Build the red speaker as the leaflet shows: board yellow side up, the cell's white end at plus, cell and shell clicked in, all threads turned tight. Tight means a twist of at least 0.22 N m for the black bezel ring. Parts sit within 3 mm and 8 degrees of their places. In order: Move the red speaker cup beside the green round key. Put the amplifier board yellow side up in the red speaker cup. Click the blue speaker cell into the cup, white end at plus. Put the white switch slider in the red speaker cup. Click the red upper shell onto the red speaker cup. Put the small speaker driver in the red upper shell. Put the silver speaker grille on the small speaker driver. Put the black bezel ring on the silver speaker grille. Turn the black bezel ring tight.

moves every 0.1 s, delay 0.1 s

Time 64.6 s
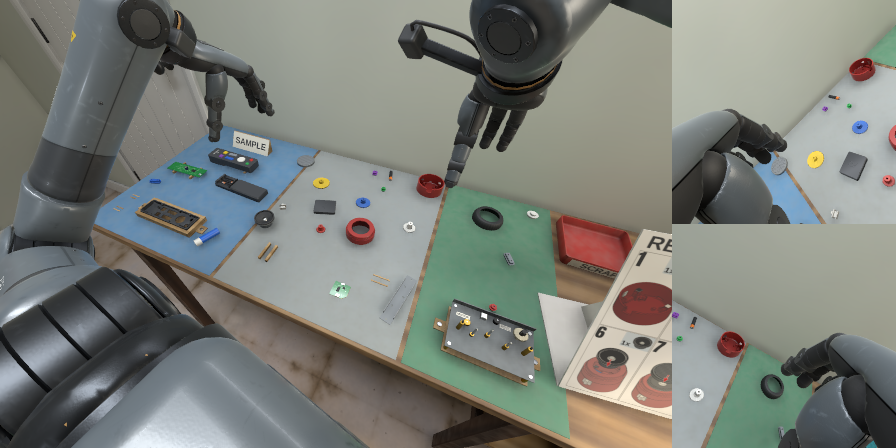C548 R545557335500600500559500581096t517487622i529606624m506607625r482607621e596523255 L455561370500600500442500418096t517513622i529394623m506393625r482393621e398579307

hold
B505500505
B517500518
B532501537
L501502505 B545502552
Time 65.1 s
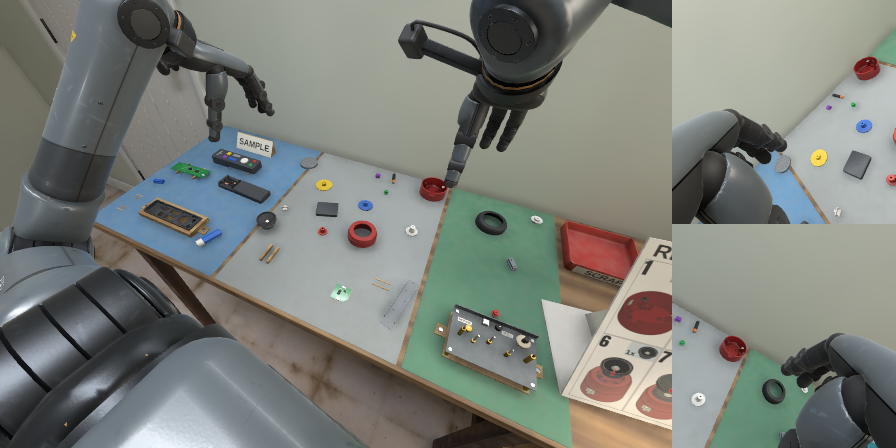C548 R545557335501600501559499581096t517487622i529606624m506607625r482607621e596523254 L455560370500600501442501418096t517513622i529394623m506393625r482393621e399579308

R501503507 L500503506 B553503559
B555503558
R498500500 B549502552
B538502540
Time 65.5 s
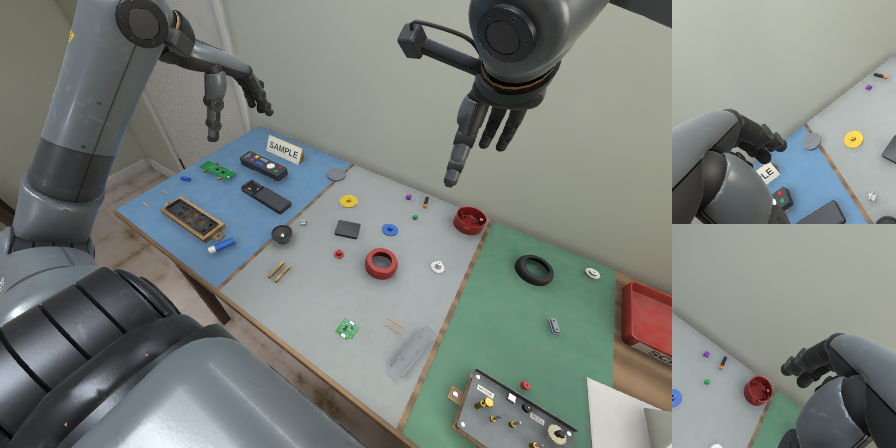C548 R545558335500600500559500581096t517487622i529606623m506607625r482607621e594523250 L454561369500600500442500418096t517513622i529394623m506393625r482393621e398579305

L499498496 B523501525
R499497495 B507500506
L500498496 B497500485
B493501469
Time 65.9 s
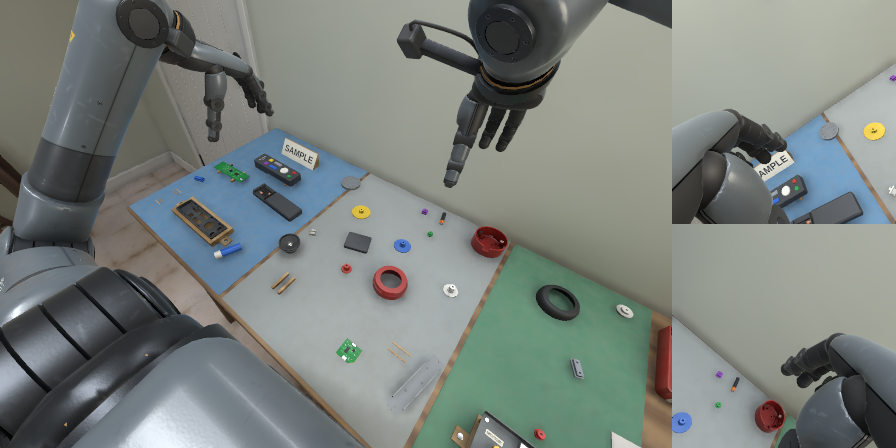C548 R545558335500600500559500581096t517487622i529606623m506607625r482607621e596522255 L455561370500600500442500418096t517513622i529394623m506393625r482393621e398579305

R502499497 L502498497 B492501454
L504500501 B490501442
R503501501 B489501434
R501500499 B488501431
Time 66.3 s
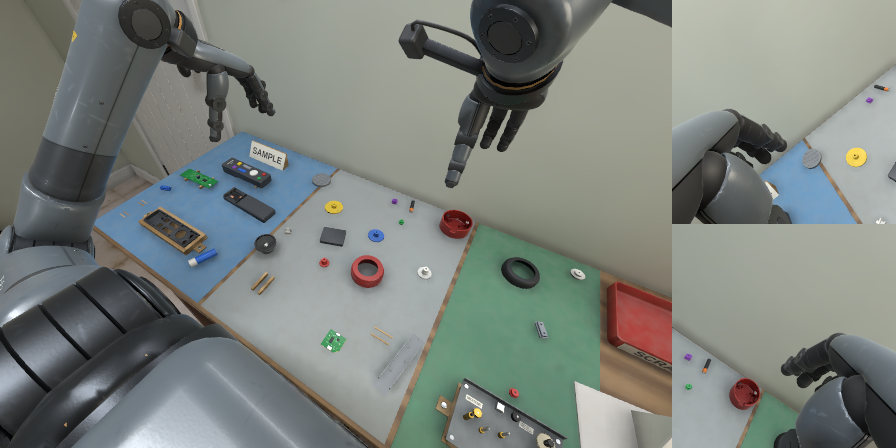C548 R545557335500600500559500581096t517487622i529606623m506607625r482607621e595523258 L455561370500600500442500418096t517513622i529394623m506393625r482393621e396579305

B487501432
B488501436
B490501444
B492501457
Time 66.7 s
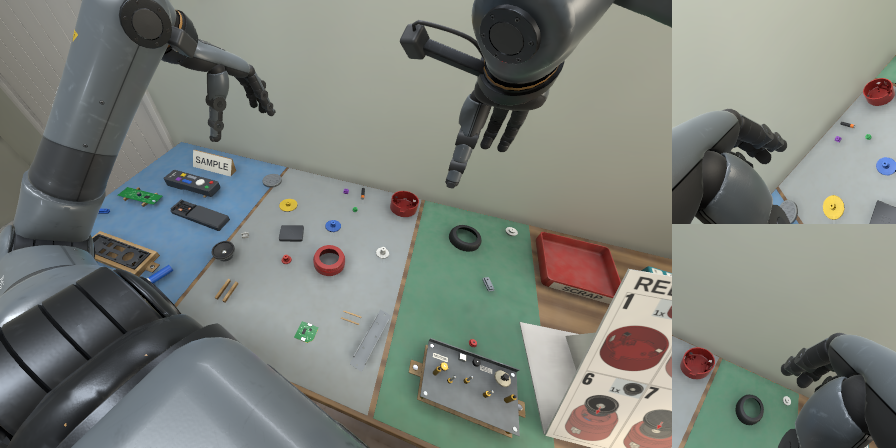C548 R545557335500600500559500581096t517487622i529606623m506607625r482607621e596523258 L455561370500600500442500418096t517513622i529394623m506393625r482393621e397579306

L499501501 B495501472
R498500501 B498501489
L497500500
hold
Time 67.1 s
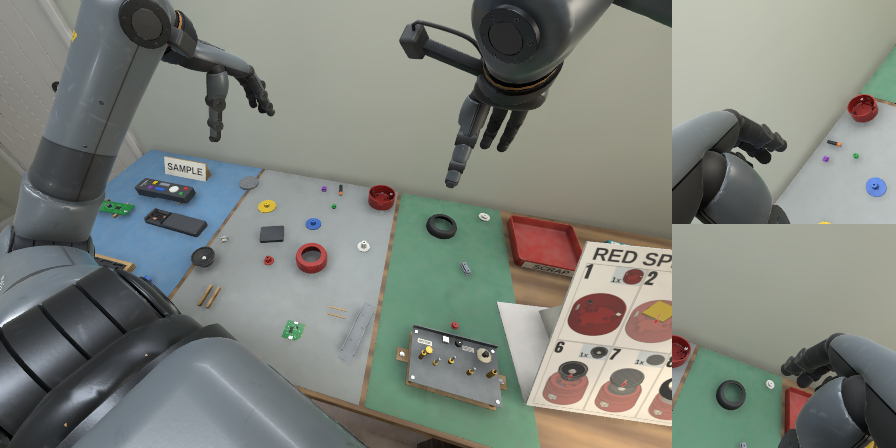C548 R545557335500600500559500581096t517487622i529606623m506607625r482607621e596523255 L455561370500600500442500418096t517513622i529394623m506393625r482393621e398579307

hold
hold
hold
hold
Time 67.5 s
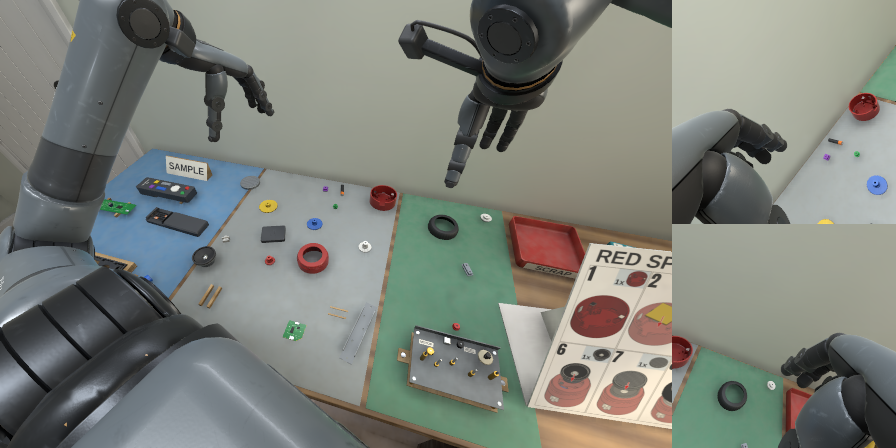C548 R545557335500600500559500581096t517487622i529606623m506607625r482607621e596523255 L455561370500600500442500418096t517513622i529394623m506393625r482393621e398579307

hold
B500500500
Lr500501500
Lr502518501
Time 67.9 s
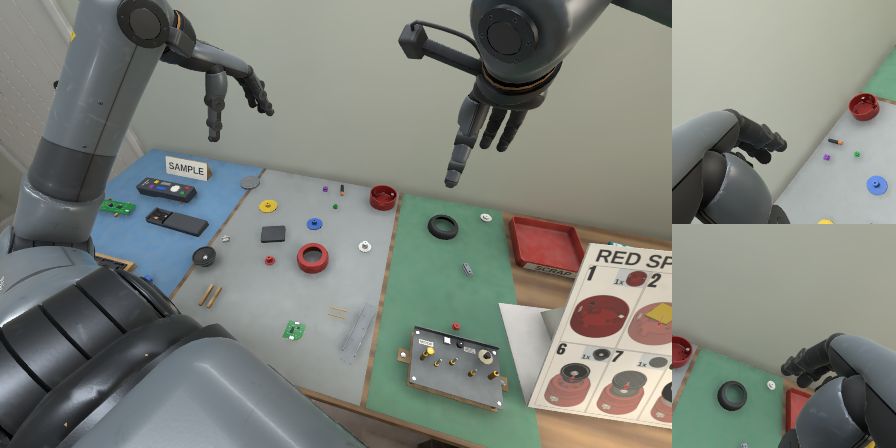C548 R545557335500600500559500581096t517487622i529606623m506607625r482607621e596523255 L455561370500600500442500418096t517513622i529394623m506393625r482393621e398579307

Lr504547491
Lr505563462
Lr503548446
hold
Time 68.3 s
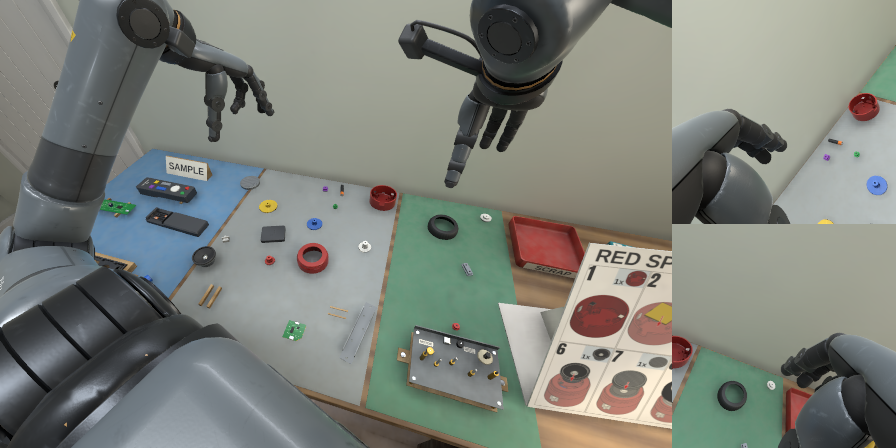C548 R545557335500600500559500581096t517487622i529606623m506607625r482607621e596523255 L455561370500600500442500418096t517513622i529394623m506393625r487451601e398579307

Lr500503479
Lr500500494
L502501501500499500500t500498501i500502501m500502500
L517513507500491499500t500496501e491489494
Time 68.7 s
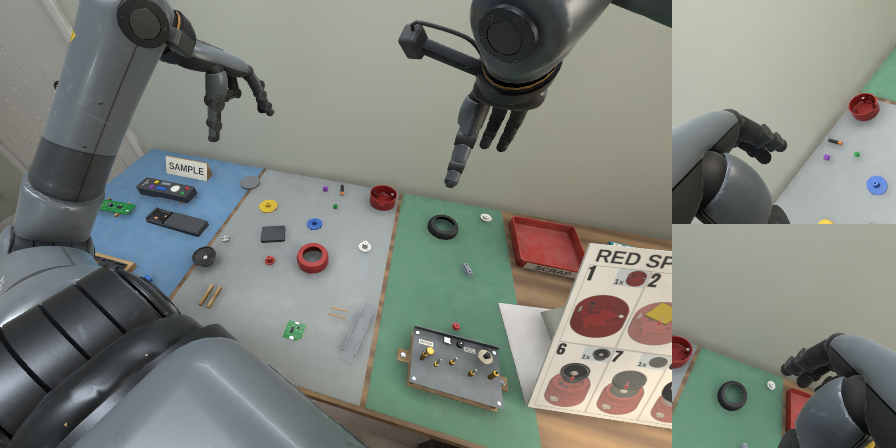C548 R545557335500600500559500581096t517487622i529606623m506607625r482607621e596523255 L455561370500600500442500418096t517513622i529394623m506393625r487460567e398579307

L534528514500482498500t500482504i499509503m500509501r500499498e490482496
L543536517500477498500t500498501i500503501m500504500r500499500
L545536518500476497500t500501500m500502500e505484515
L546536518501475497500r500500501e511482523
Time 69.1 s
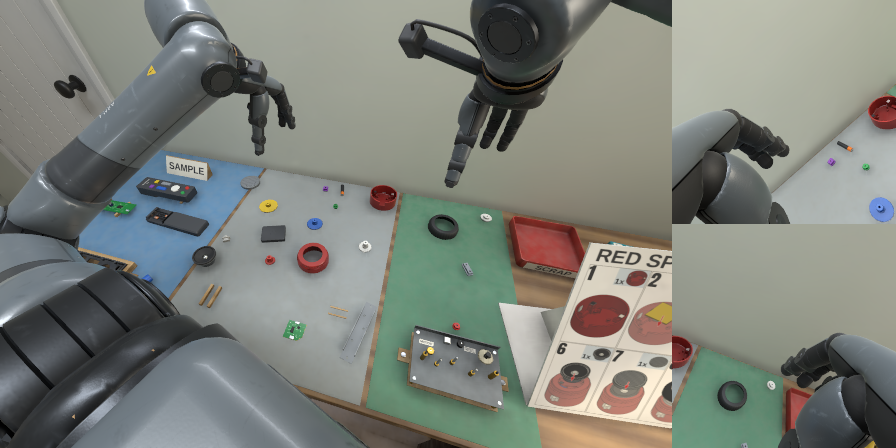C548 R545557335500600500559500581096t517487622i529606623m506607625r482607621e596523256 L469572376502600500466501406088t517504624i528400625m506399625r487459566e396572307

L545536518501476497500
L542534517501477497500e520472531
L537531516501478497500e527484532
L537531517501478497500e537510533
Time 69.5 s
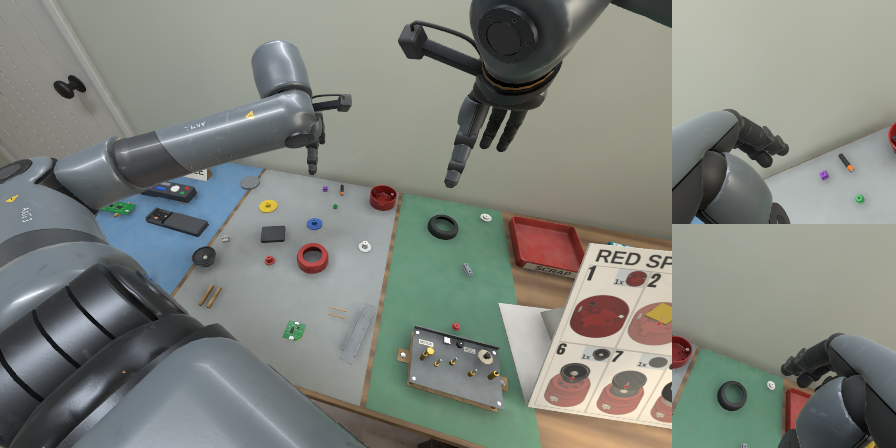C548 R545557335500600500559500581096t517487622i529606623m506607625r482607621e596523255 L488587383505600502500502400093t517508623i529399625m506398625r487459567e403562319

L542533518501477497500
L546535518501477497500
L547535518501477497500
L546535517501477498500
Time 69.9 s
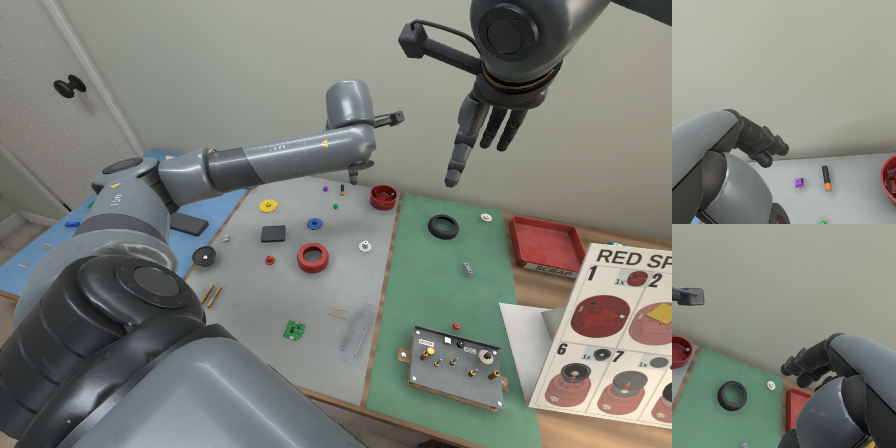C548 R545557335500600500559500581096t517487622i529606623m506607625r482607621e596522255 L506602391509600504533501406094t517509623i529398625m506398625r487459567e423571332

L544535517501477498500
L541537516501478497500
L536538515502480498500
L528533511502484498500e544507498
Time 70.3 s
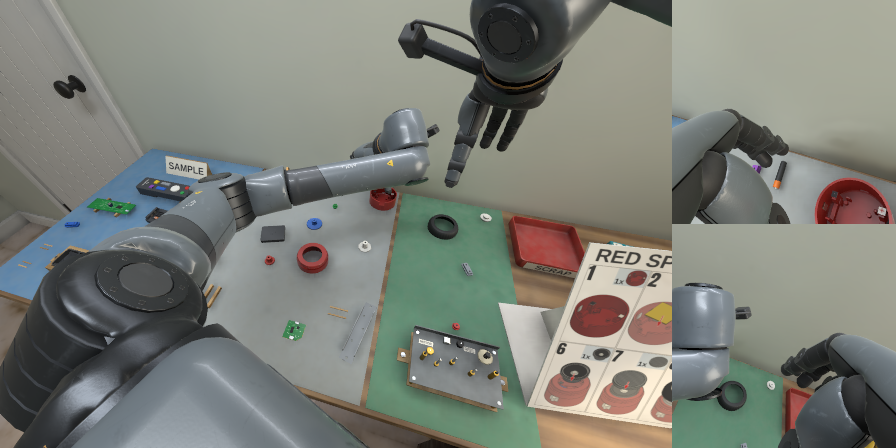C548 R545557335500600500559500581096t517487622i529606623m506607625r482607621e596522255 L524618398510599507563500422094t517509623i529398625m506398625r487459567e450581337

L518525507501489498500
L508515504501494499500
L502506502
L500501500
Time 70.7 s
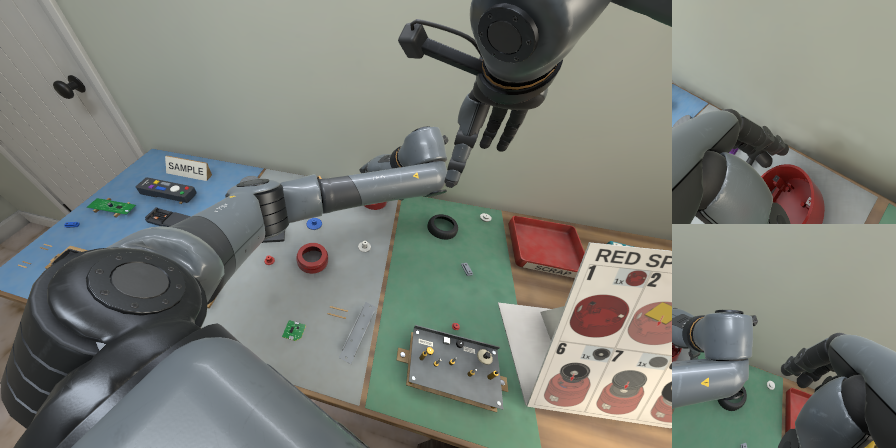C548 R545557335500600500559500581096t517487622i529606623m506607625r482607621e596523255 L531627401509599510573500432094t517509623i529398625m506398625r487459567e465584335

hold
hold
L494495501
L487491501
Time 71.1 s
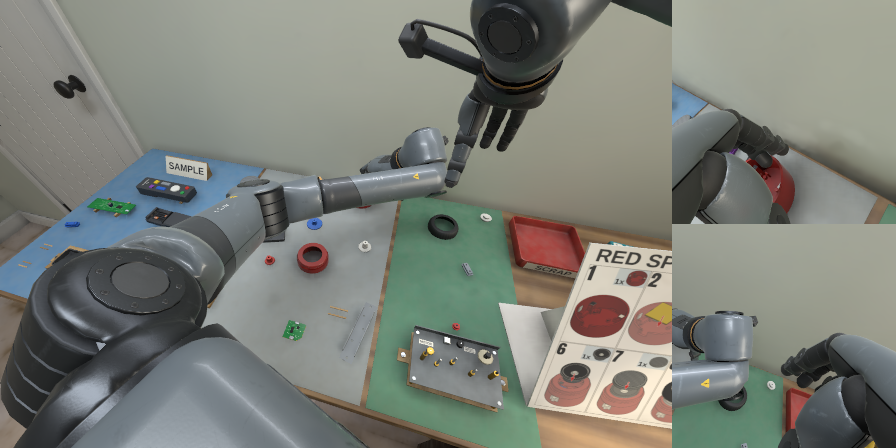C548 R545557335500600500559500581096t517487622i529606623m506607625r482607621e596523255 L531627401510599510573500432094t517509623i529398625m506398625r487459567e465584335

L479492501
L474497502
L475503502
L479506501499499500500
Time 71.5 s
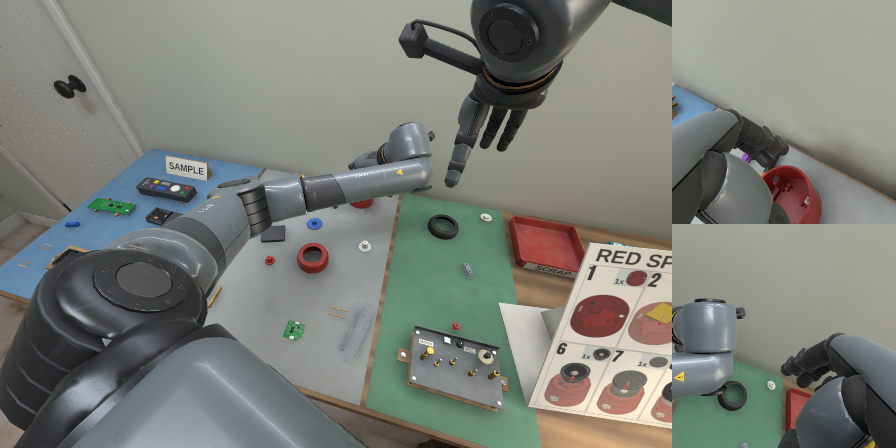C548 R545557335500600500559500581096t517487622i529606623m506607625r482607621e596523255 L522625402510599511573500431094t517509623i529398625m506398625r487459567e457584336

L486507500
L493507500
L498504500
hold
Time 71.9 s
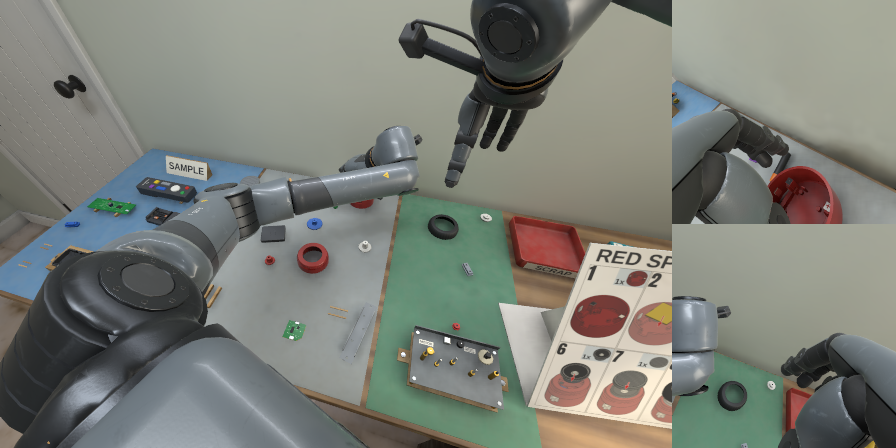C548 R545557335500600500559500581096t517487622i529606623m506607625r482607621e596523255 L517627402510599510573500432094t517509623i529398625m506398625r487459567e452585335

hold
L499506501
L498512501
L498515501
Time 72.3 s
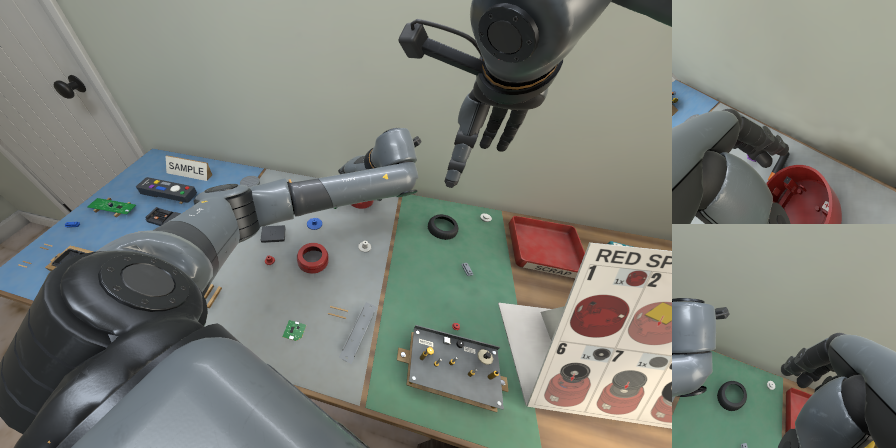C548 R545557335500600500559500581096t517487622i529606623m506607625r482607621e596523255 L516629402509599510573500432094t517509623i529398625m506398625r487459567e452586335

L499514500500501500500e498501499
L500511500
L500507500
hold
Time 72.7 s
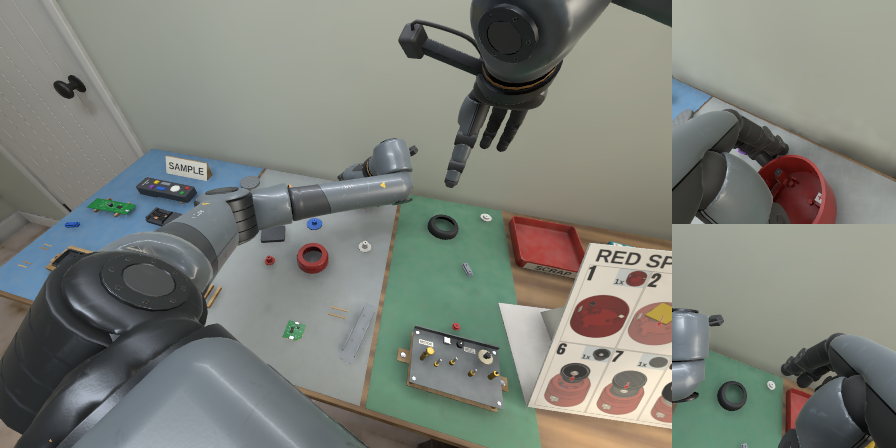C548 R545557335500600500559500581096t517487622i529606623m506607625r482607621e596523255 L516635402510599510573500432094t517509623i529398625m506398625r487459567e451587334

L500502500
Lt500497501i500502500m500502500
Lt500494501i500504500m500505500
hold
